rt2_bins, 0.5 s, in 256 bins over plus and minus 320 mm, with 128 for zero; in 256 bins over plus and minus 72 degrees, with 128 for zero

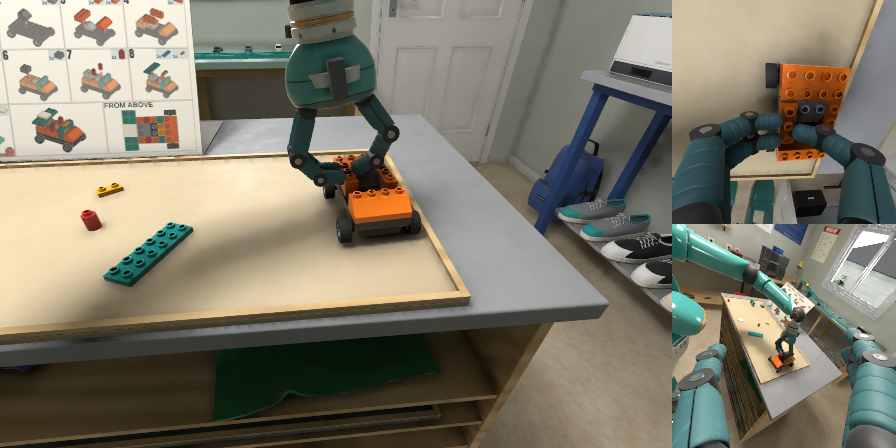R 290 -242 407, 45 86 -23, 84 -33 43, 126, tips 0 -75 146, 12 74 147, -12 74 147. L 539 27 61, 1 -15 -99, 29 -95 15, 10, tips 0 17 130, 12 -10 130, -12 -10 131. Base. Head 5 35. Camera 195 8 239, 81 7 -58, 9 -100 0

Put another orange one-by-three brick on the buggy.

0 128 128 128 128 128 128 0 128 128 128 128 128 128 128 128 128 128 128 127 128 128 129 243 128 128 128 128 128 128 128 128 128 128 128 128 128 128
